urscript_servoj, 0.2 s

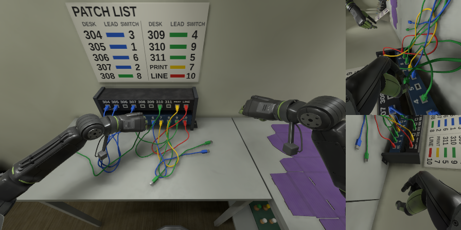R joints 26 52 -2 125 57 -78 -44, 493 -309 1006, 63 -33 -71, 46 89 0, 15, tips 15 26 124, 15 68 125, 6 43 75, -10 40 66, -21 39 60. L joints 39 51 -41 118 61 -46 -61, 521 141 929, 80 -5 -60, 5 100 -1, 3, tips 15 -33 124, 16 -58 126, 7 -45 63, -10 -43 56, -22 -42 51. Torso joints 375. Base. Head 0 42. Camera 106 0 1351, 75 0 -67, 0 -100 0
servoj([0.4618, 0.9057, -0.0348, 2.1854, 0.9998, -1.3600, -0.7664]) # right
rq_move(215) # right
set_thumb([0.015, 0.026, 0.124]) # right
set_index([0.015, 0.068, 0.125]) # right
set_middle([0.006, 0.043, 0.075]) # right
set_ring([-0.010, 0.040, 0.066]) # right
set_little([-0.021, 0.039, 0.060]) # right
servoj([0.6782, 0.8944, -0.7162, 2.0606, 1.0708, -0.7952, -1.0567]) # left
rq_move(247) # left
set_thumb([0.015, -0.033, 0.124]) # left
set_index([0.016, -0.058, 0.126]) # left
set_middle([0.007, -0.045, 0.063]) # left
set_ring([-0.010, -0.043, 0.056]) # left
set_little([-0.022, -0.042, 0.051]) # left
set_torso([0.375])
set_base([0.000, 0.000, 0.0000])
set_head([-0.0003, 0.7263])

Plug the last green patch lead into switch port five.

rq_move(214) # right
set_ring([-0.010, 0.041, 0.066]) # right
set_little([-0.021, 0.039, 0.059]) # right
servoj([0.6574, 0.8610, -0.7455, 1.9857, 1.0627, -0.7413, -1.1163]) # left
rq_move(255) # left
set_thumb([0.016, -0.042, 0.122]) # left
set_index([0.017, -0.048, 0.123]) # left
set_little([-0.021, -0.041, 0.052]) # left
set_base([0.000, 0.000, 0.0002])
